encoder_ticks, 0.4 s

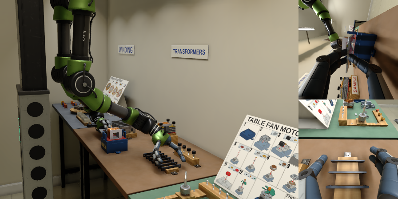R joints -9 -12 75 -72 -44 -150, 393 -358 872, 0 -80 -60, -99 -6 9, 105, tips 0 -62 146, 12 60 146, -12 60 147. L joints 33 -10 61 43 -89 -139, 263 110 901, 0 -100 7, 0 -7 -100, 0, tips 0 8 144, 12 -7 146, -12 -7 146. Torso joints 833. Base. Camera -216 -1375 1340, 44 88 -17, 90 -44 2
1950,1909,2906,1228,1545,341,105,0,-62,146,12,60,146,-12,60,147,2418,1936,2745,2536,1040,467,0,0,8,144,12,-7,146,-12,-7,146,833,0,0,2048

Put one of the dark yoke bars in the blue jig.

1950,1934,2835,1182,1558,405,103,0,-60,146,12,58,146,-12,58,147,2392,1951,2693,2570,1065,451,0,0,-18,128,12,19,130,-12,20,129,833,0,0,2048
